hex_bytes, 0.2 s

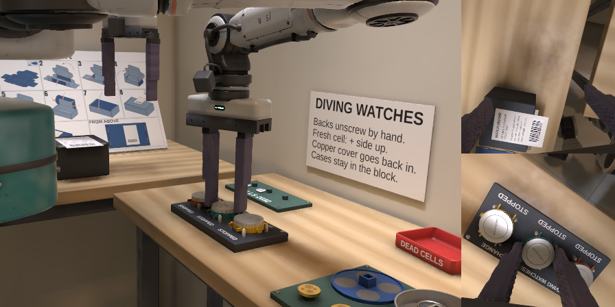R -1 235 761, 0 100 0, -84 0 54, 44. L -218 97 1093, 0 100 0, 78 0 -62, 128. Base. Camera 277, 1 20 98, 100 -3 0

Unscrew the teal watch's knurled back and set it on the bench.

800800800801801339BBC800800800800800800000800800800
